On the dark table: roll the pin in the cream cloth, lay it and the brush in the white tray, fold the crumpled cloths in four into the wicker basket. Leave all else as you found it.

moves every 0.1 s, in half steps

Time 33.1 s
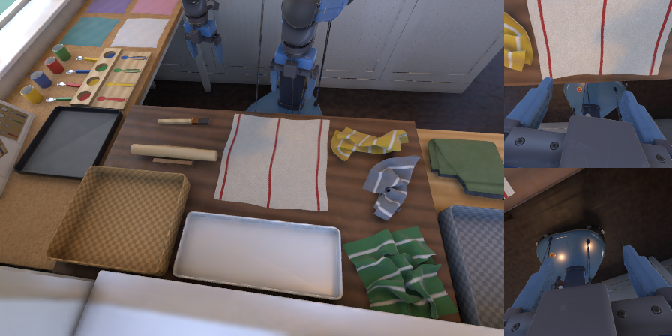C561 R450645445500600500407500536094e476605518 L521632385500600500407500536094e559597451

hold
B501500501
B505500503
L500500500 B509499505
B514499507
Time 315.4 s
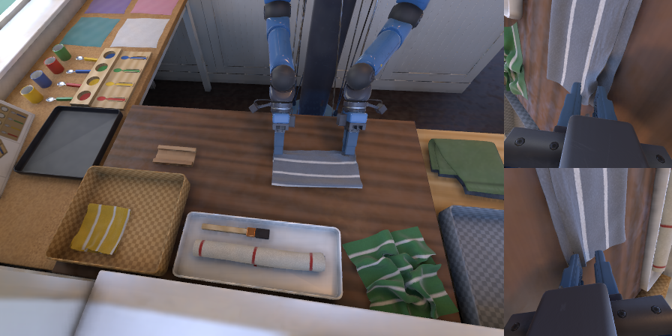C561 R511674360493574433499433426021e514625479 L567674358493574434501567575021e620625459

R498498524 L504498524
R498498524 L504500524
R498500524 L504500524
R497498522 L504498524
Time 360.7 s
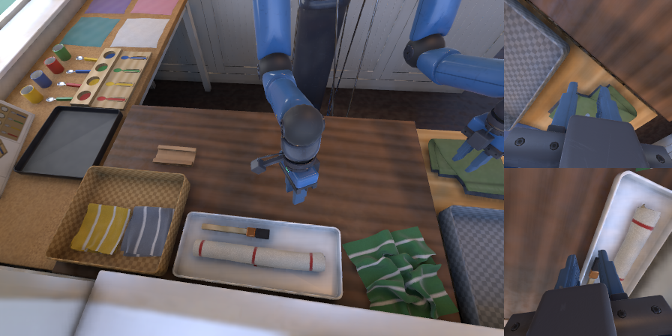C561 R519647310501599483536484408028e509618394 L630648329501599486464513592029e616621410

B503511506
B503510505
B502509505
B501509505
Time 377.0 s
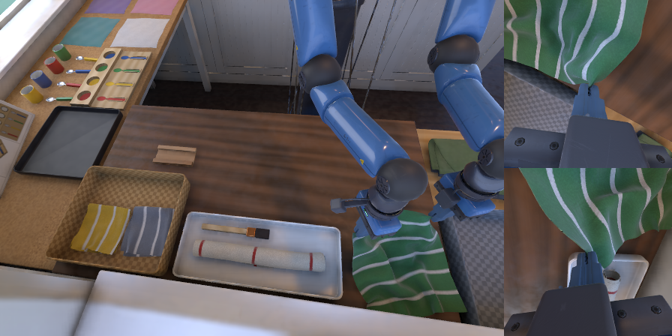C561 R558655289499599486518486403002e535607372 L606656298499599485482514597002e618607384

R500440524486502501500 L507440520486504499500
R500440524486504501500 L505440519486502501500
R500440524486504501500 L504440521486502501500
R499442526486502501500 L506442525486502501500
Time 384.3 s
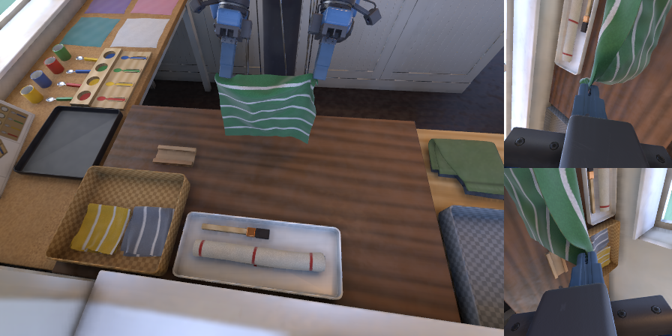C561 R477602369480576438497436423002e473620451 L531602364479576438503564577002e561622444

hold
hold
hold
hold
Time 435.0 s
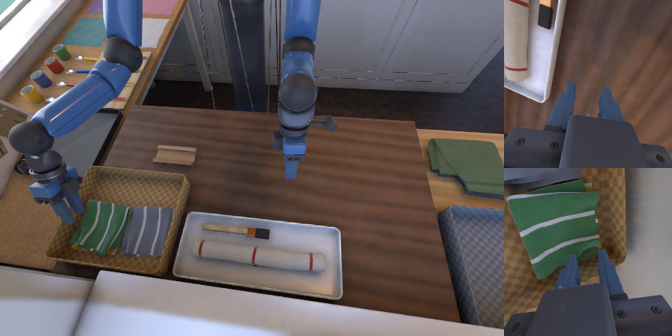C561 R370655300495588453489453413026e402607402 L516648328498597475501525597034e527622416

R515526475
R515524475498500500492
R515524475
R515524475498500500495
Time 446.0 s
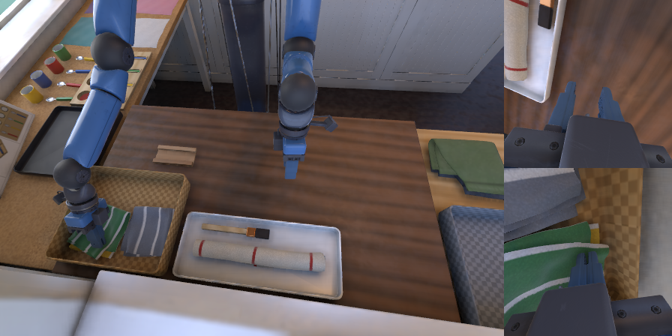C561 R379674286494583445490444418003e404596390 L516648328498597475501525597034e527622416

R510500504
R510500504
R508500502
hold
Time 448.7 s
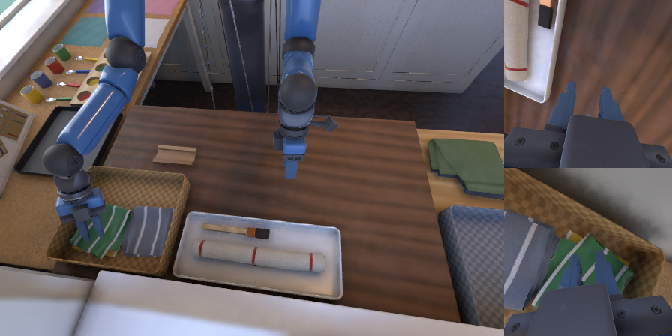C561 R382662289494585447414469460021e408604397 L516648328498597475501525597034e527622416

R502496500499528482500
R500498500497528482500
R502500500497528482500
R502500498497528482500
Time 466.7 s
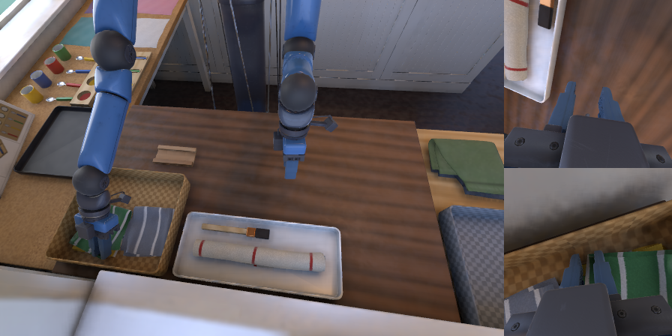C561 R383674279483577439404500527019e408592385 L516648328498597475501525597034e527622416

R500500502
R500500502500500500495
hold
R498500500500500500495
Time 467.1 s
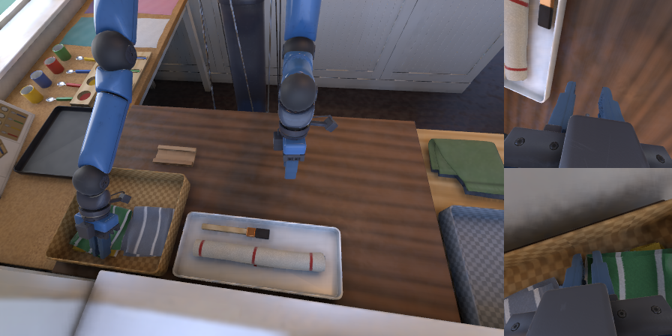C561 R383674280483577439404500527014e409593385 L516648328498597475501525597034e527622416

R496500500
R494500500500500500497
R494500502
hold
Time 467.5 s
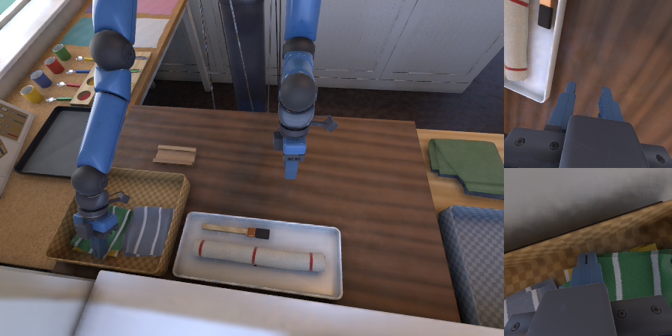C561 R382674280483577439404500527001e408592385 L516648328498597475501525597034e527622416

R498500502
hold
R498500500
hold
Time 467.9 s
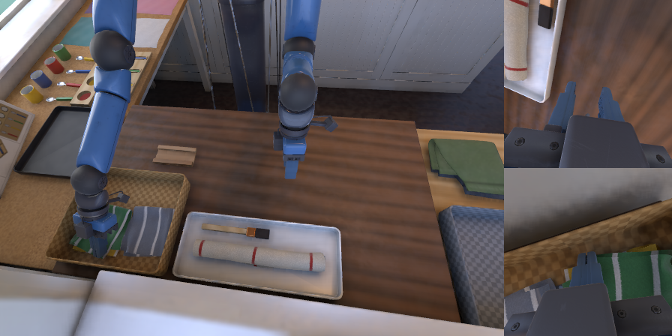C561 R382674280483577439404500527001e408592385 L516648328498597475501525597034e527622416

hold
R500500502
hold
hold
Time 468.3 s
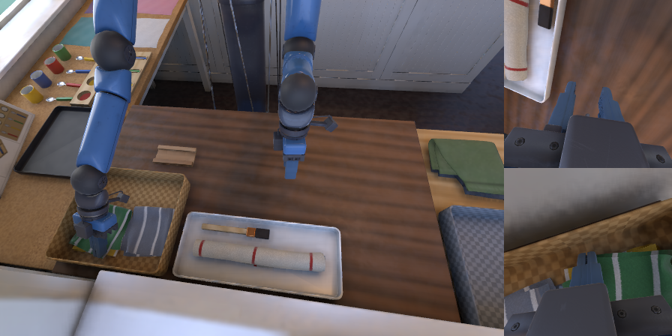C561 R382674280483577439404500527001e408593386 L516648328498597475501525597034e527622416

hold
R500496500
R500492500502496500506
R498490500504494498500
R498486500504492498500
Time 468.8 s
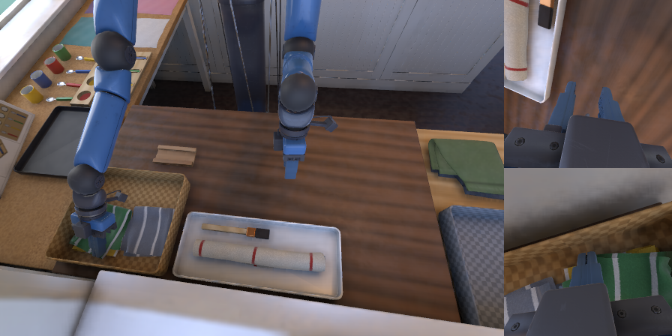C561 R382673280485578440403500525001e407593386 L516648328498597475501525597034e527622416

R500486500504494500500
R500490500504496500500
hold
hold
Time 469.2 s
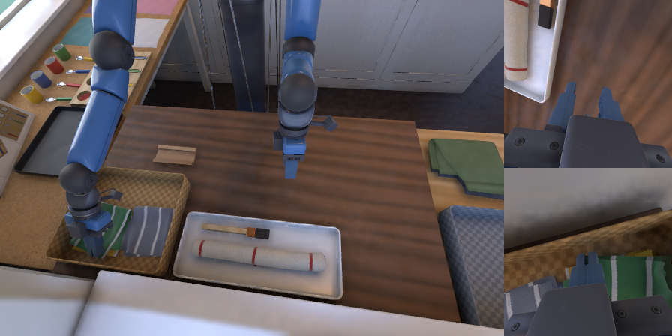C561 R381671280487580441402500521003e407593386 L516648328498597475501525597034e527622416

hold
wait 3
R500498500 L500502500
Re502520508 L500508500e500510500
R500498500e503538516 L500518502e500520500
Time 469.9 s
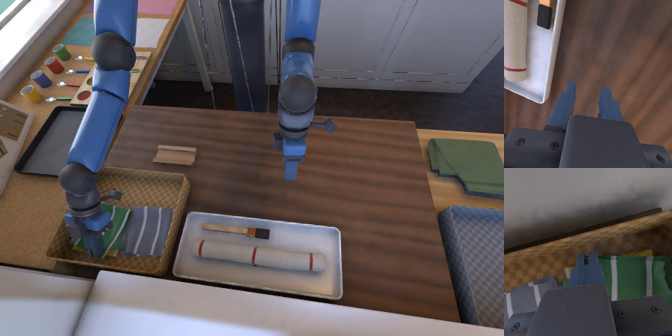C561 R381671280487580441402500521003e407594387 L516650328498597475501525597034e527622416

Re503548518 L500526502e500528500
Re503548516 L500530500e500532500
Re503548514 L500532500e500534500
Re503544512 L500532500e500532500
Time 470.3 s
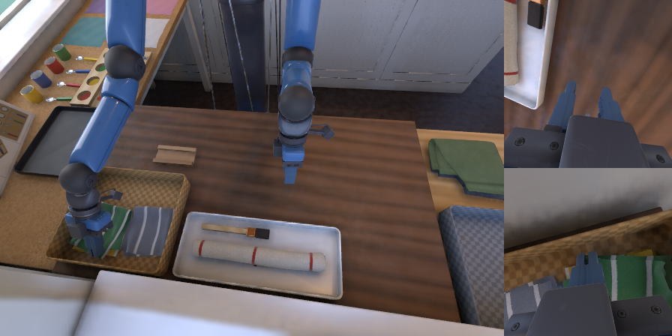C561 R381671280487580441402500521003e408605390 L516657328498597475501525597034e527629416

Re502538508 L500528500e500528500
R500500500e500528506 L500520500e500522500
Re500516502 L500510500e500512500
hold
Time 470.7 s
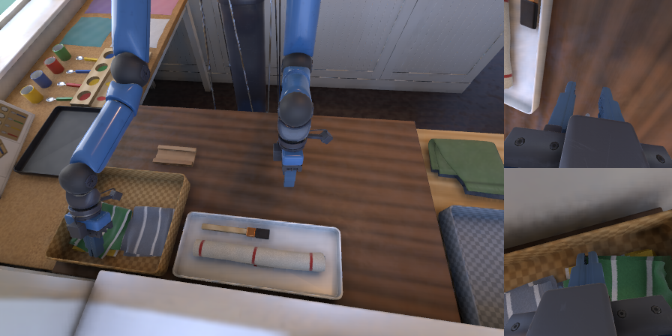C561 R381671280487580441402500521003e408611391 L516660328498597475501525597034e527634416

hold
R498500500
R498502496
R496504494500498500500
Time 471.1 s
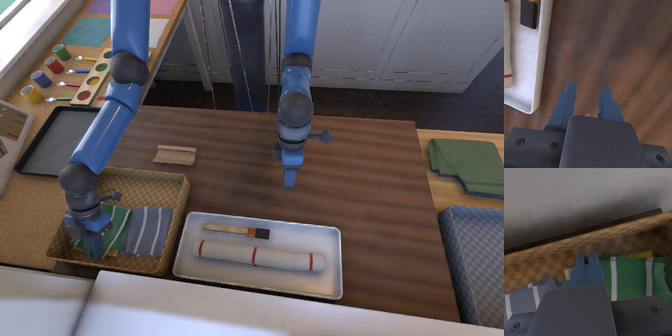C561 R381671279487580441402500521003e408611390 L516660328498597475501525597034e527634416

R496504492
R494504492
R496504494
R498508498
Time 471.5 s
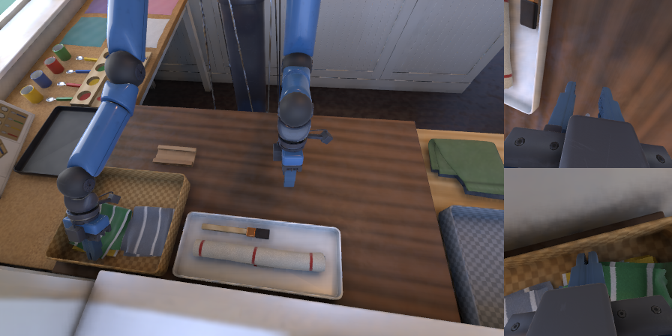C561 R380672278488580441402500520003e407608388 L516660328498597475501525597034e527634416

R500510498
R500510500
R500510500
R500508500
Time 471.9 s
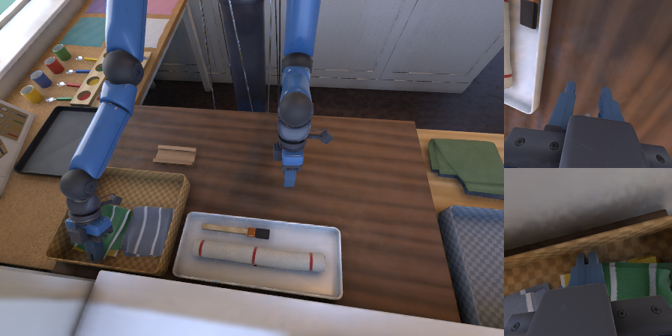C561 R380674277488580441402500520003e406607387 L516660328498597475501525597034e527634416

R500506500
hold
hold
hold
R502504500
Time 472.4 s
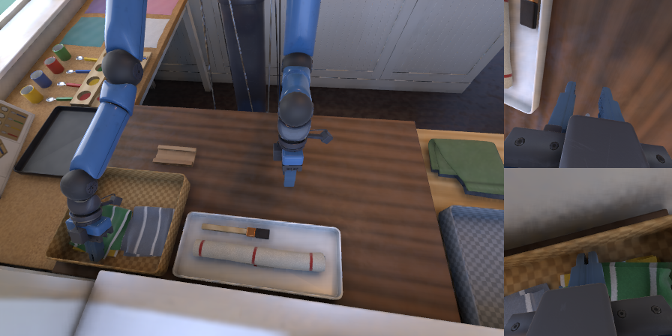C561 R380675277488580441402500520003e406606387 L516660328498597475501525597034e527634416

R504504500
R508504500
R512504499
R512506501
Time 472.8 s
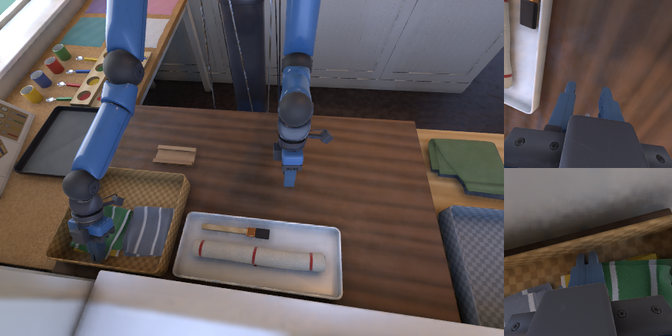C561 R381675277487580441402500521003e407606387 L516660328498597475501525597034e527634416

R512506501
R512506499
R508506500502500500500
hold
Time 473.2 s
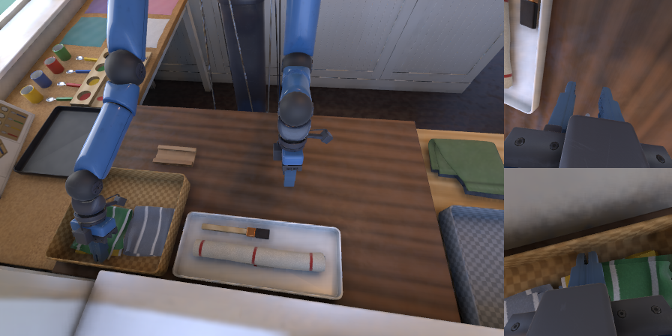C561 R383675277487580441402500521003e408606387 L516660328498597475501525597034e527634416

R504506502
hold
R502506502
R500504502
R500498502
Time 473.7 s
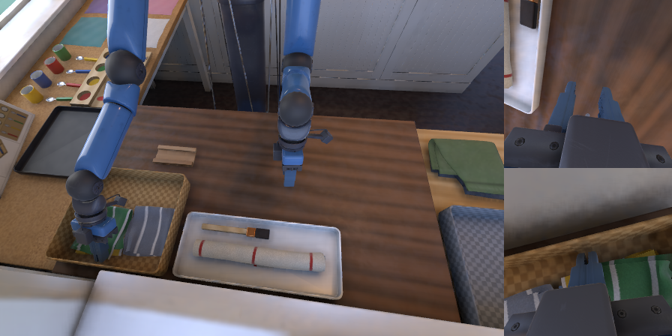C561 R383675277487580441402500521003e408607387 L516660328498597475501525597034e527634416

R502492502
R502480502 L500500500
R500470504502500498506
R497468512506498498500
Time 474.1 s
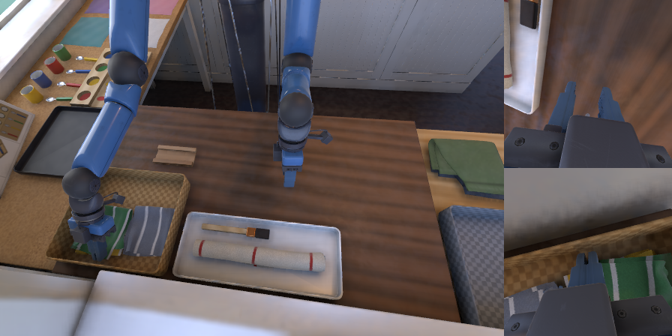C561 R384671278488580442402500521003e408609388 L516661328498597475501525597034e527634416

R495474520510498498508
R495478522512496495500
R497476522512496495512
R495476522514496495500
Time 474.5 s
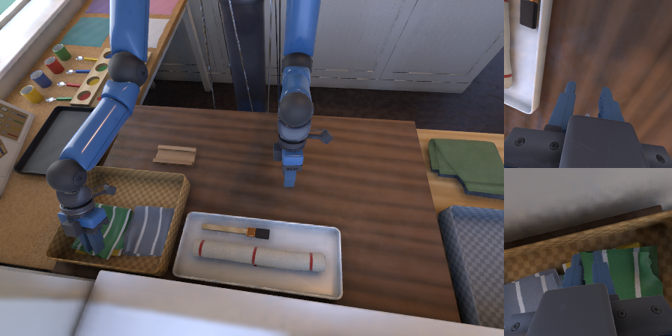C561 R383666282492585448402501518016e407610390 L516661328498597475501525597034e527634416

R495478524514496495504
R495476522512496497500
R495476524512496497500
R495476524514498497500
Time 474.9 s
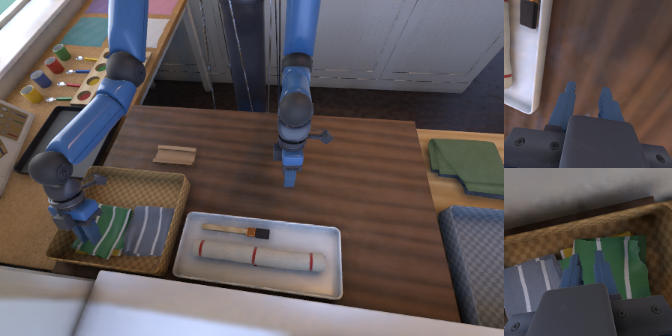C561 R381660287495590456401502515020e406610390 L516661328498597475501525597034e527634416

R495476524514498497504
R495476522514496499500
R495478524514496499503
R495476524514498499500
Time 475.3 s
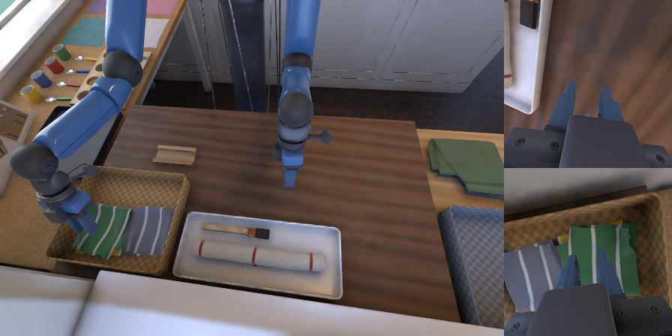C561 R380655293497594466401502513027e405608389 L516661328498597475501525597034e527634416

R493476524514498499500
R493476524514496499500
R495476524514496499503
R497482518512498499500
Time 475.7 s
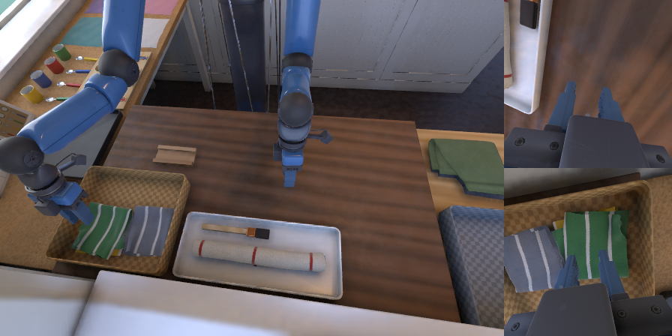C561 R379650298498597476401501511030e403606387 L516661328498597475501525597034e527634416

R497486514508498500500
hold
hold
hold
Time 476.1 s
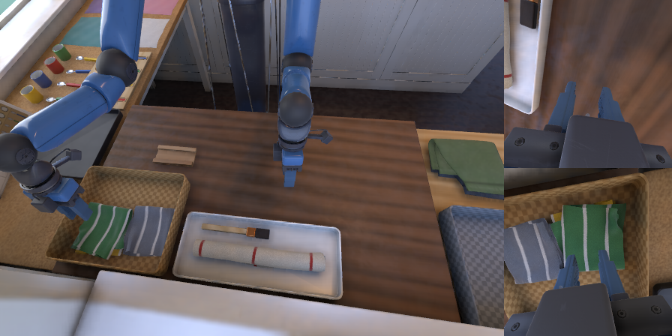C561 R379649300499598479401501510030e403605387 L516661328498597475501525597034e527634416

hold
R500496508500500502504 L510492504498496502505
R501492518498500502510 L524482507496494502519
R501488528 L537470512496490504500
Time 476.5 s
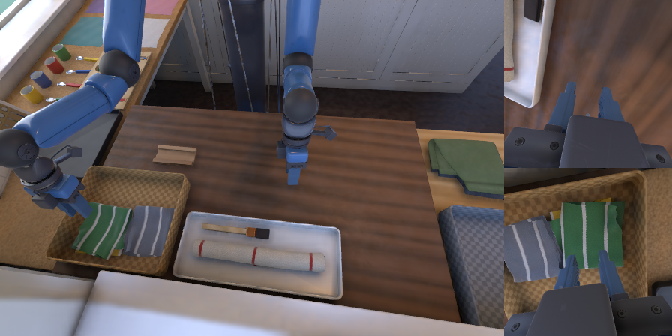C561 R379648302498598479401500510030e403607388 L519658329497596473498527596036e528634417

R500484536496500500517 L545462516494486504532
R500482538 L549458518492486504500
R498484540496500500506 L551460518492486506523
R498484538496502500500 L551460516494486506500
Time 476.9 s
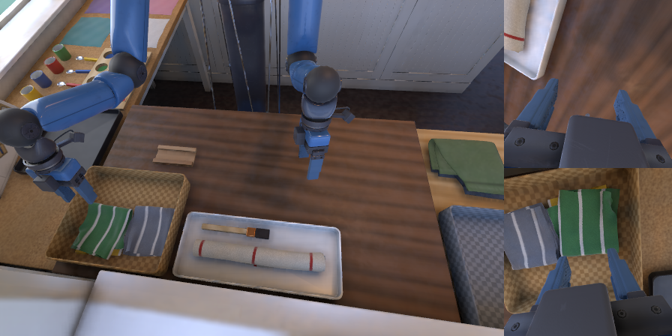C561 R378644311497597475401500510053e404614395 L530649333496594467486532594081e531635420

R500484538496502500507 L551460514494486504515
R500484538 L551460514494486504500
R500486538496500502508 L547462516494486506500
R498488546494498502500 L529476511
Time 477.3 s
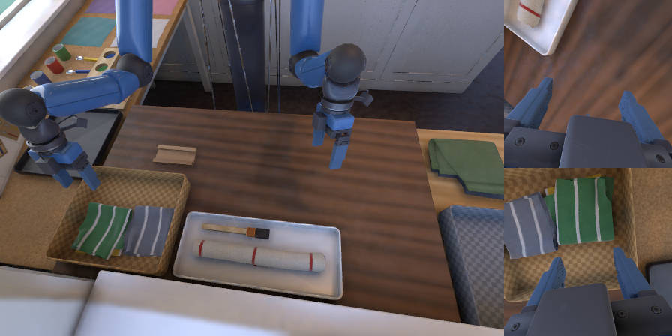C561 R378640319496596472401499511068e405619402 L541641336496593463475535590094e534635420

R497490558494498500507
R495492562494500500500
R495494560492500500508
R497494560492500500500
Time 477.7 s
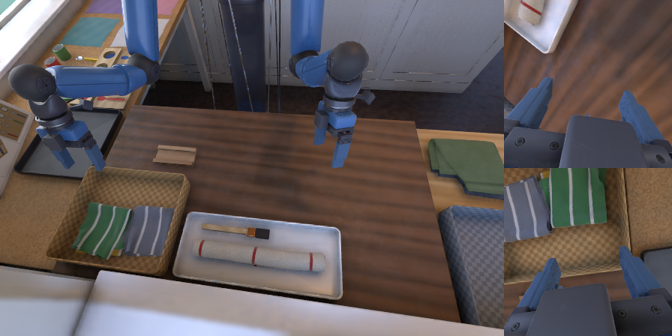C561 R377639333496594466401499510083e406626412 L541641336496593463475535590094e534635420

R497492560492500500507
R497492562494500500500
R497492558494500500504
R496494546494500500500
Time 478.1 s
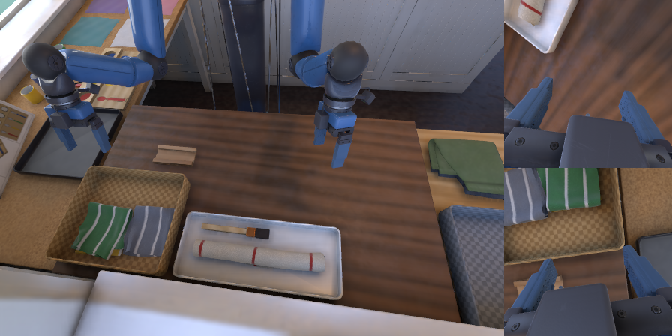C561 R377637346496592461401500510094e408631423 L541641336496593463475535590094e534635420

R498496534496500500500
R499498518
hold
hold
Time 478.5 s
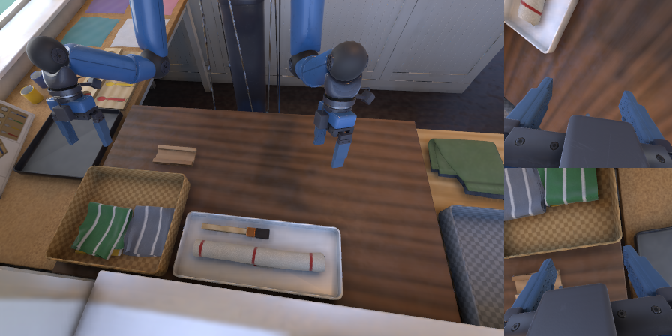C561 R377637349496592460401500510094e409633427 L541641336496593463475535590094e534635420

hold
hold
hold
hold
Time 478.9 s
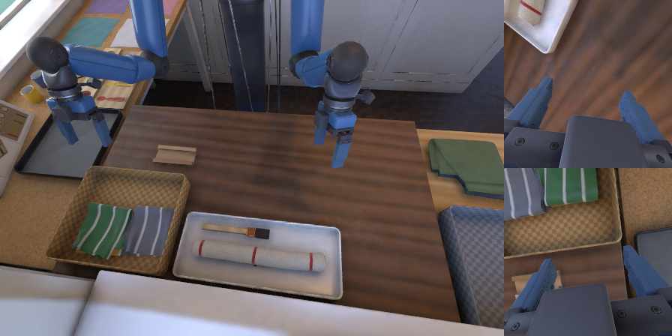C561 R377637349496592460401500510094e409633427 L541641336496593463475535590094e534635420

hold
hold
hold
hold
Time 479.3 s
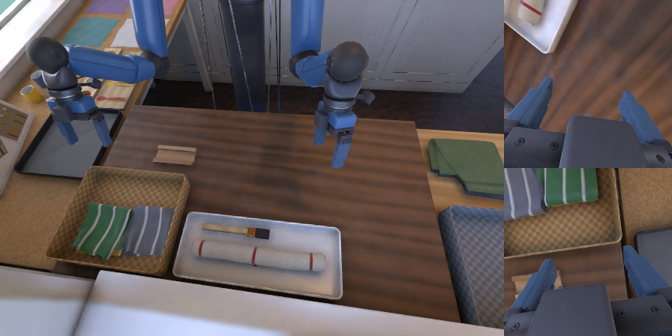C561 R377637349496592460401500510094e409633427 L541641336496593463475535590094e534635420

done
